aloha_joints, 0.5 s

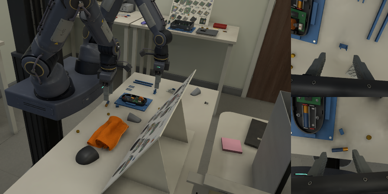R joints -14 38 32 133 -54 43 -100, 256 -31 854, 0 0 -100, 22 -98 0, 56. L joints -32 36 -31 112 -4 39 21, 420 167 865, -1 0 -100, -20 98 0, 60. Torso joints 488. Base. Camera 725 -910 1413, -28 83 -49, 93 36 7
[-0.554, 0.622, -0.532, 1.951, -0.076, 0.682, 0.360, 0.55, -0.243, 0.671, 0.561, 2.318, -0.950, 0.758, -1.743, 0.50, 0.488, 0.000, 0.000, 0.000]

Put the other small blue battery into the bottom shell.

[-0.541, 0.725, -0.736, 1.800, 0.160, 0.749, 0.820, 0.55, -0.246, 0.676, 0.554, 2.321, -0.961, 0.748, -1.735, 0.51, 0.489, 0.000, 0.000, 0.000]
